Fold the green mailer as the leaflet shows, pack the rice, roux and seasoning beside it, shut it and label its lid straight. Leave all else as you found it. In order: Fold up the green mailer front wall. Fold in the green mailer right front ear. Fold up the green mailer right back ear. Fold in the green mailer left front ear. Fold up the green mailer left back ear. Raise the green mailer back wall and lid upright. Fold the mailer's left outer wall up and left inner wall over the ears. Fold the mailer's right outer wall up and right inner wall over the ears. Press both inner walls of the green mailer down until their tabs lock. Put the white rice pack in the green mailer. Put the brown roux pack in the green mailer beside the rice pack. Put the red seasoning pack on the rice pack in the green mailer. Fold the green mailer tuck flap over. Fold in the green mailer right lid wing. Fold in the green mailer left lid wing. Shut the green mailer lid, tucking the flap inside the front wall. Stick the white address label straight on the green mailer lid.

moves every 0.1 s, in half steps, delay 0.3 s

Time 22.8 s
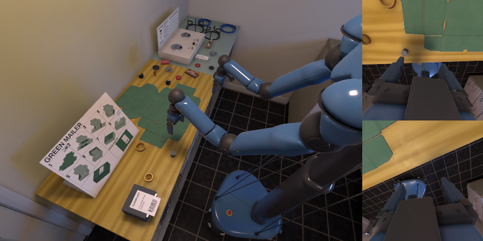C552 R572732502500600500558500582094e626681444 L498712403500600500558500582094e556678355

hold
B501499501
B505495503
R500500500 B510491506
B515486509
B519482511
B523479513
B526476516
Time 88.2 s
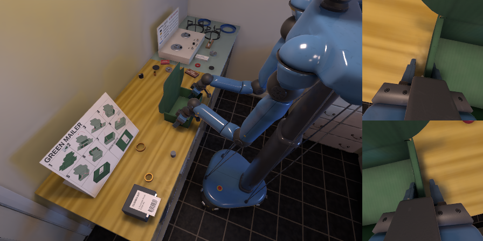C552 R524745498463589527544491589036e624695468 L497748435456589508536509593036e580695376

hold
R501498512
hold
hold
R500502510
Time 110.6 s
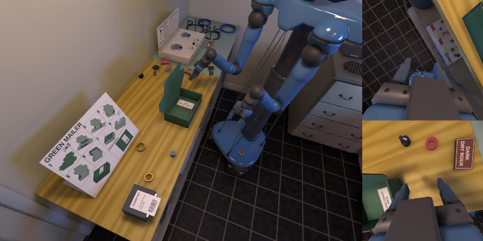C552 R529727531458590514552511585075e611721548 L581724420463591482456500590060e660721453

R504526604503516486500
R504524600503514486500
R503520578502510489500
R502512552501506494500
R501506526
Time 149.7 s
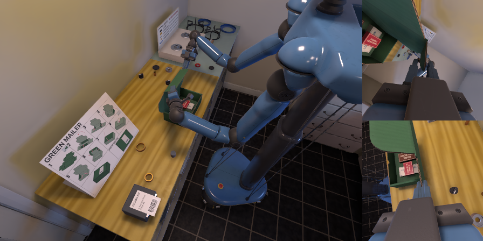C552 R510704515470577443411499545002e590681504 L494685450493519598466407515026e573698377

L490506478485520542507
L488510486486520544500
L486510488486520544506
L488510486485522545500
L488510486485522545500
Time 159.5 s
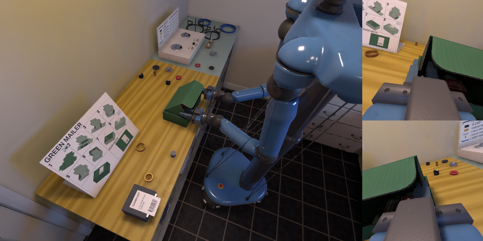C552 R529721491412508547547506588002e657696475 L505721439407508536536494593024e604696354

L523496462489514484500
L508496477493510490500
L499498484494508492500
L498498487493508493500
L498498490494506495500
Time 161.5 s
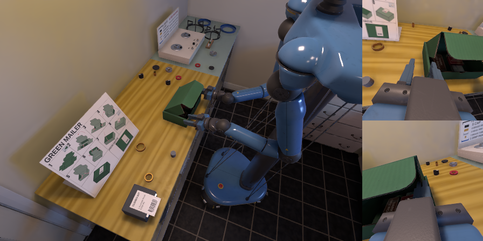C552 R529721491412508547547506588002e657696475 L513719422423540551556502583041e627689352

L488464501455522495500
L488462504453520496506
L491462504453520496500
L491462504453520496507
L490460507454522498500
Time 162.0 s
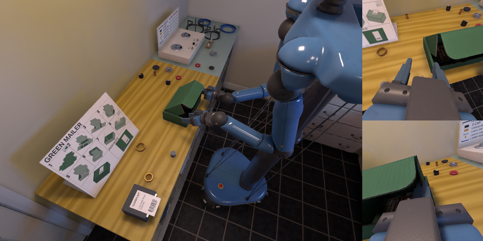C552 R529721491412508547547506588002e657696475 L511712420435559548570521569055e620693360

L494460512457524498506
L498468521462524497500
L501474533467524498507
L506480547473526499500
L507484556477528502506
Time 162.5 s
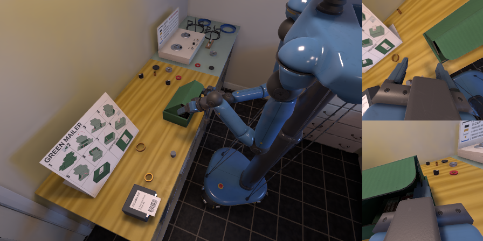C552 R529721491412508547547506588002e657696475 L509701422445578530581543539074e598699369

L509486559480530502500
L511488561480530502505
L513490561481530501500
L517494566481530501500
L525506575481530501500
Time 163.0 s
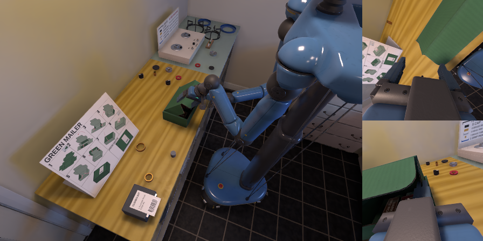C552 R529721491412508547547506588002e657696475 L510695435451584522587550505087e583699381

L532518580483528500494
L529530570486524497500
L524540552488516494492
L514546527491508487500
L505544507493504486492
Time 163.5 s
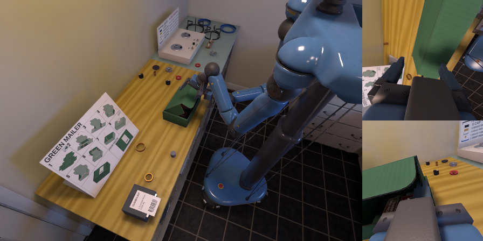C552 R529721491412508547547506588002e657696475 L516696455456587520583548471092e577696393

L501532497495500486500
R500498500501500502522 L502518496496500491492
L503508498
L502502499499500498492
hold
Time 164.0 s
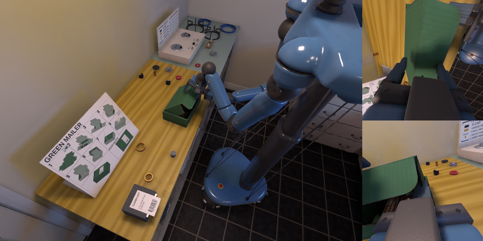C552 R529721491412508547547506588002e657696475 L519707462466593515584537461079e576695396

hold
hold
hold
hold
L500500500500500500497
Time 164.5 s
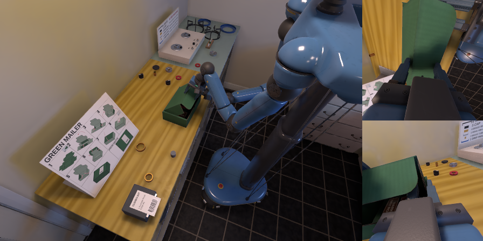C552 R529721491412507547547506588024e657696475 L519708462468594514585534460063e575695397

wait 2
R502500499
R517498493
R532496487499500498503
R548498496494496487500
R556500507490490478505
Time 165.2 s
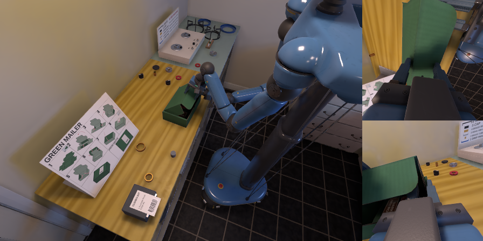C552 R530721491412507547547506588024e657696475 L519708462468594514585534460061e575695397

R546500517488488476500
R528500519491488480505
R514500517494490485500
R509500513496494488500
R508500511495496489500
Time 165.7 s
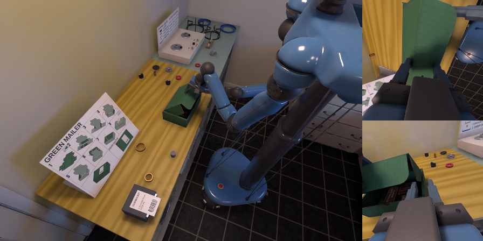C552 R542721492411524539542506591030e671692475 L519708462468594514585535460061e575695397

R510500510495496489500
R510502510496496491503
R507502510496494491500
R505502511495496489500
R504500512495496489500
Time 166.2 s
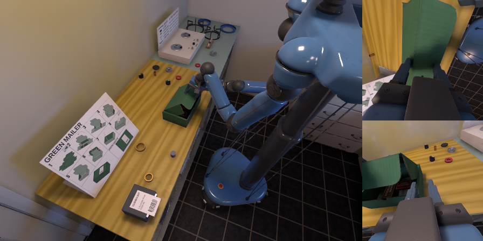C552 R545721496413536533537506593033e675690468 L519708462468594514585534460061e575695397

R505502514493494486500
R504502519491492480506
R487502526484490470500
R468504532477490463503
R456504535474492459500
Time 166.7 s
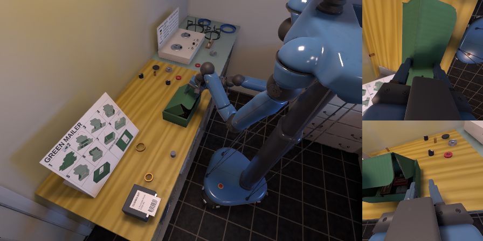C552 R546722500416548526534507594038e672690461 L519708462468594514585534460061e575695397

R450506537473494458504
R449506535472496456500
R448504534474496455505
R445502533475496457500
R438500531476496458509
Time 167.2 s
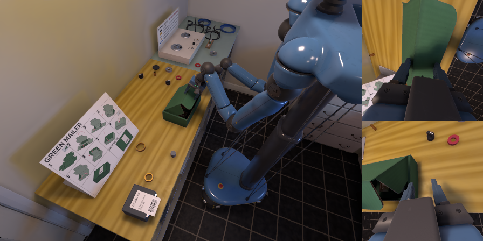C552 R536723509437578506530518594046e644699466 L519708462468594514585534460061e575695397

R427498524481496462500
R415496518486498466511
R408496511492500474500
R405498503497500478511
R409504485499502481500
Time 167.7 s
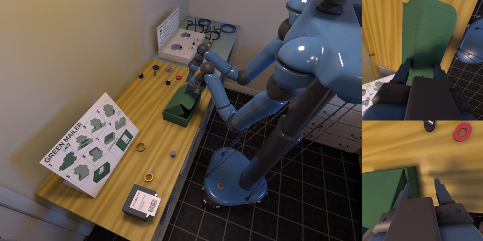C552 R518723517471595485535525590066e606693488 L520708462468594514585534460061e575695397

R416508463500502483506
R437516437500500486500
R458520415498500487505
R471524406499500488500
R476528409499500488500
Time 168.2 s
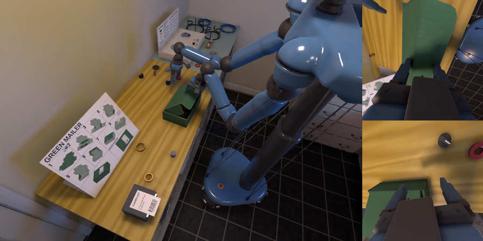C552 R494724513491598482541520589088e576674495 L519708462468594514585534460061e575695397

R496544432
R519556460499500498500
R523542481
R514512493
hold
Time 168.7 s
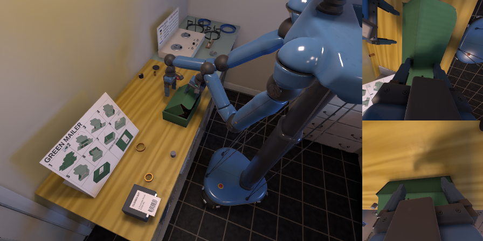C552 R489734491501598481543517589093e565666487 L519708462469594514585534460061e575695397

hold
hold
L500504500499500498503
L498510501498498497500
L492518503498498494500
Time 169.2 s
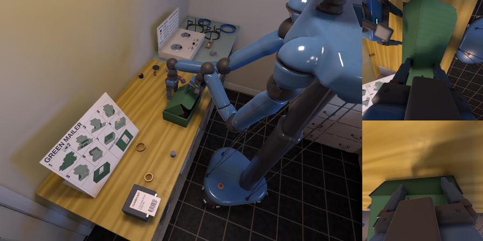C552 R491737489500598481542517589093e569670485 L520708462469594514585534460061e575695397

L487522506498500494500
L484524509497500495500
L483524507498500497495
L486524505
L492528503501500502500
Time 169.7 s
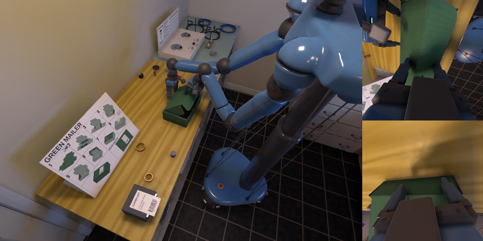C552 R491737489500598481542517589093e569670485 L518712463473595512587530460064e574694398

L498530501503500505500
L500530500504500509500
L503530498505500511500
L505532497505500511504
L505532497504500509500
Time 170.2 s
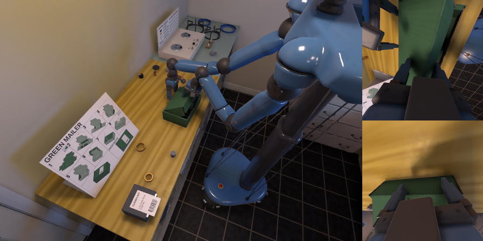C552 R491737489500598481542517589093e569670485 L516718464471595513586532460060e574695397

L503530498503500508505
L502524499502500506500
L502518499502500503500
hold
hold
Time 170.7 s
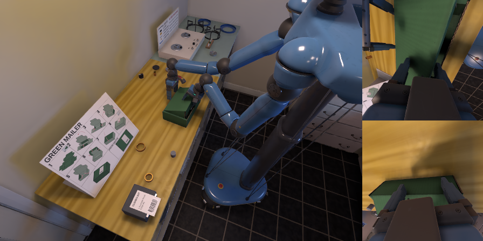C552 R491737489500598481542517589093e569670485 L517725463462591517583542462066e580697390

L500504500
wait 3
L505502497495500493506
L510502493494500487525
L518504490493500483500
L522506490492502481525
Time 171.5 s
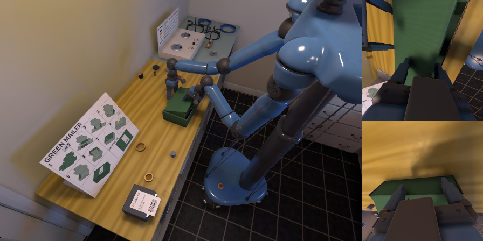C552 R491737489500598481542517589093e569670485 L517727463461590518582543462067e581698388

L519512492491502484500
L514522493493500486500
L513530494492500481500
L508530494491500480500
L505522497491500484500
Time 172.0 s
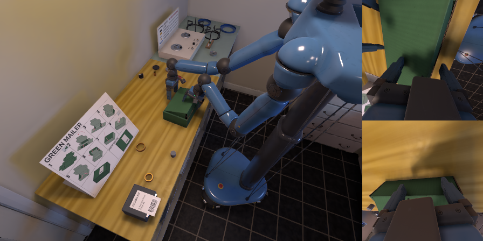C552 R491737489501598481543517589093e569670485 L521729461474596511587528459094e579697391

L503514498
L502508499498500497500
hold
hold
hold
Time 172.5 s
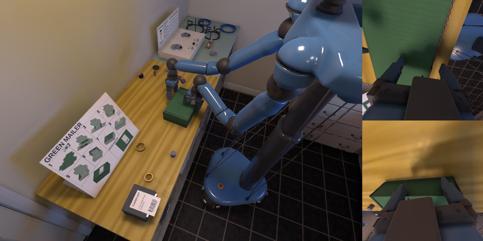C552 R491737489501598480543517589093e569670485 L522734460486599506589516458094e576696394

R498484501 L502484499
R497464502500500500495 L499464496501498497500
R505440507503500501500 L491450484508490494500
R518430512506500505475 L485450464514480493493
R543450519512502511500 L476468448522472490500
R570474524515502514460 L471488437527468486489
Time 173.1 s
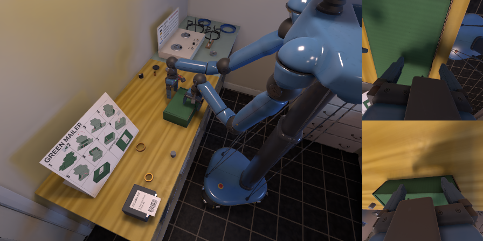C552 R491733490500598481543517589093e569670485 L522730460487599506590515458094e575695394

R584486527517502515467 L468496432529464485500
R587488530520502518461 L465496432529462485496
R585488531520502518500 L463498433529462485500
R585488531519502516471 L463498433530462487496
R583488532519500516500 L465498432530464487500
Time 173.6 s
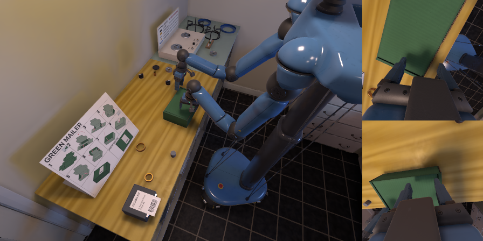C552 R504721495490599492542512590052e585684483 L515723446494597525599510486083e576697385

R579488530519500516486 L462496431529464485495
R565490523516502513500 L462496431529462485500
R545494515511502509500 L462496431529462485496
R523498508 L461498430530462484500
L458496429531462486496
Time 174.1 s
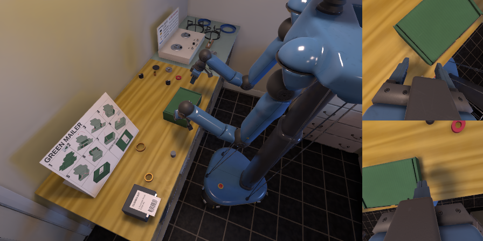C552 R527718503473596509542503591000e612696478 L505723427494587549597494522070e580699376

L458496429529462485500
L458496429529464485496
L458496429529464485500
L458494429529462485495
L460494428529462485500
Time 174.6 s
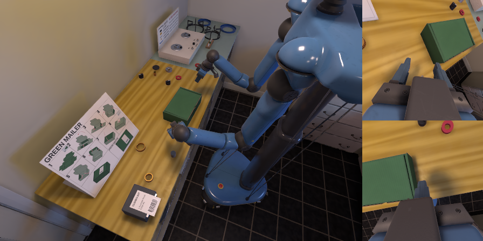C552 R533717505469594514542500591000e619698476 L494721407485571569581469550062e580699372

L459494426529462485496
L457494428529462485500
L459496426529462485496
L457496425530462487500
L457496425530462487496
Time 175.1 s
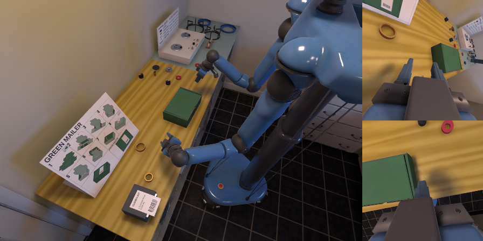C552 R533717505469594514542500591000e619698476 L482720387467553578554443562049e576698368

L457494425529462485500
L458494422529464485495
L458496422529464485500
L458498422530462484496
L458498422530462484500
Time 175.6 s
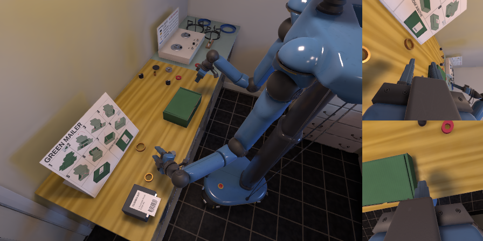C552 R533717505469594514542500591000e619698476 L470719367446537575522420556041e571697362

L458498419529462485496
L460496421529462485500
L462496424527464486500
L469498438521470488500
L479500459514480493500
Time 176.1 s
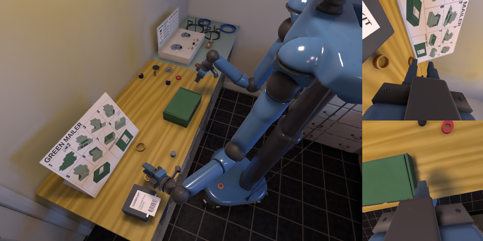C552 R533717505469594514542500591000e619698476 L458718345426527562493406533028e566694355

L489500481508490497500
L497498495502496499497
L500498500500498500497
L501500502500500500497
hold
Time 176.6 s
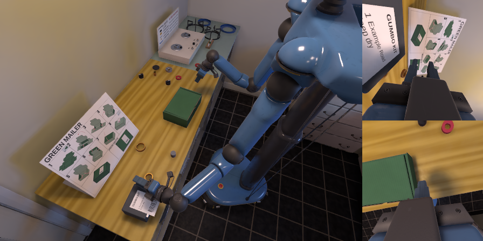C552 R533717505469594514543500591000e619698476 L451718330416524548479403512028e563692351

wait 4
R500500500
hold
hold
B499499501
B492497510
B480494526
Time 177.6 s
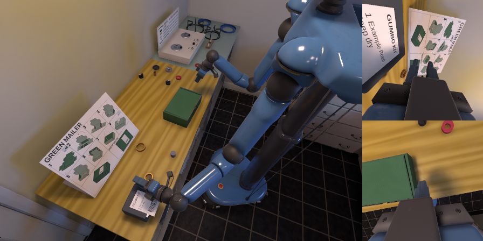C552 R533717505469594514543500591000e619698476 L451718330416524548479403512025e563692351

B467490543
B461487551
B462488548
B473492535
R496504505 B488496517
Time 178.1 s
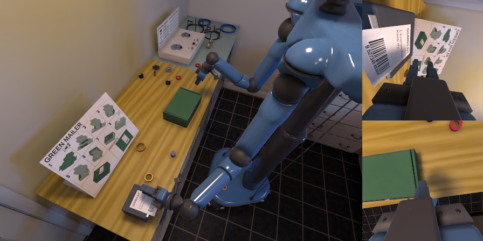C552 R533718498469594512536500593000e623698475 L464719317413525541477403511025e576692346

hold
hold
hold
hold
hold
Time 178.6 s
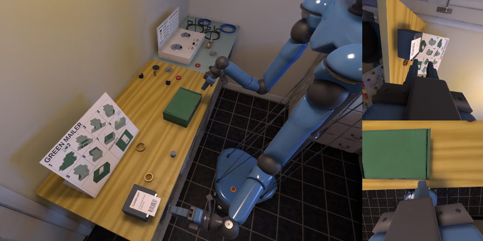C552 R541716485466594509525500597000e630698472 L492716298408524532478403508025e597692339

hold
hold
hold
hold
L486516505 B500500500
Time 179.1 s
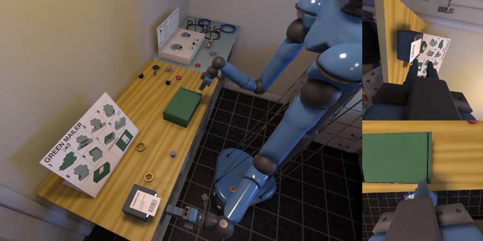C552 R539717485467594509526500597000e629698472 L490717298408524532477403508025e596692339

L484528509
L476546514
L465558520
L459550521
L458532517
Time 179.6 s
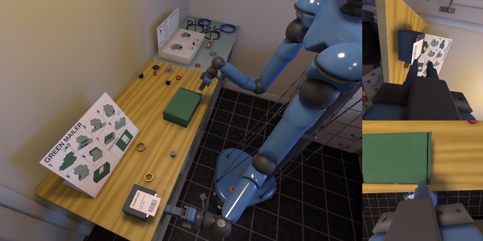C552 R538718486467594509526500597000e629698472 L487721300408525532477403508025e595692339

L461516515
L468506510
L479500508
L488498504
L495500503
